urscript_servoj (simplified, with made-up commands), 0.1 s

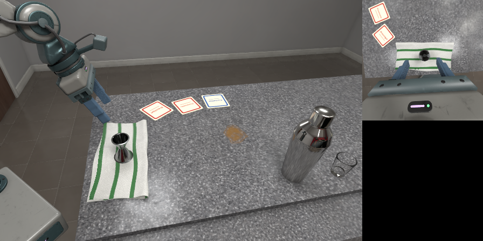R joints -78 -5 -3 113 -15 53 37, 209 401 177, 28 29 -92, 72 -70 0, 72. Torso joints 570. Camera 617 110 518, -41 66 -63, 83 55 3
servoj([-1.3661, -0.0931, -0.0447, 1.9714, -0.2558, 0.9163, 0.6425])
rq_move(87)
set_torso([0.570])

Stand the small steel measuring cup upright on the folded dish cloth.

servoj([-1.3655, -0.0938, -0.0437, 1.9666, -0.2553, 0.9219, 0.6419])
